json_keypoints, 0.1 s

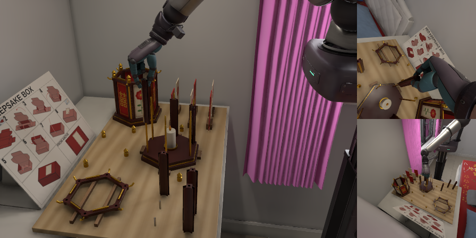R 618 -25 301, 0 0 -100, 89 46 0, 2, tips 15 34 125, 16 58 126, 7 44 63, -10 42 57, -21 40 53. Base. Camera 382 906 696, 12 -87 -48, -99 -13 0
{"arm": {"points": [618.1, -24.4, 420.8, 608.4, -29.8, 300.8, 628.2, -19.5, 300.8], "thumb": [15.0, 33.8, 124.6], "index": [15.8, 58.0, 125.7], "middle": [6.7, 44.4, 63.3], "ring": [-10.3, 41.8, 57.1], "little": [-20.9, 39.8, 52.9]}, "base": [0.0, 0.0, 0.000]}

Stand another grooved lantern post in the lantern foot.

{"arm": {"points": [617.8, -24.6, 363.7, 609.3, -29.6, 243.7, 627.0, -20.3, 243.7], "thumb": [16.3, 44.3, 121.7], "index": [17.8, 47.5, 123.1], "middle": [6.6, 44.4, 63.2], "ring": [-10.5, 42.0, 56.5], "little": [-20.2, 39.7, 53.4]}, "base": [-0.2, -0.2, 0.000]}
